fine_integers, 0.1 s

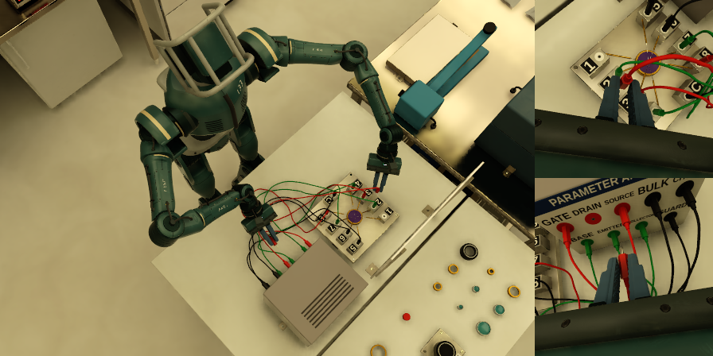R 490 -151 141, 74 -6 -67, -8 -100 0, 12. L 615 250 146, 37 -50 -79, -83 -56 -3, 12. Base. Camera 786 -447 1783, -27 25 -93, 69 72 -1
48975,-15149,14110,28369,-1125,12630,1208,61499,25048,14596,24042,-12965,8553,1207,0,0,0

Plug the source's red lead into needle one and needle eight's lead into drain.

52471,-12732,12810,28786,60,12811,8,66454,23808,12335,23688,-12104,9326,7,16,-3,4
